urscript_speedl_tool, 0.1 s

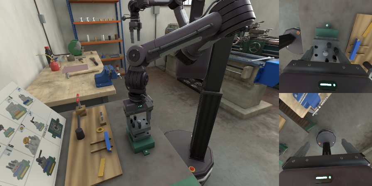R -31 123 1051, 0 100 0, 34 0 94, 110. L -16 390 449, 0 100 0, -94 0 -35, 76. Base. Camera 481, -2 47 88, 100 3 0

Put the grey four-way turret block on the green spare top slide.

speedl(in_tool([0.000, 0.000, 0.000, 0.00, 0.00, 0.00]), a=5) # right
rq_move(0) # right
speedl(in_tool([0.000, 0.000, 0.025, 0.00, 0.00, -0.05]), a=5) # left
rq_move(102) # left
set_base([0.000, 0.000, 0.00])
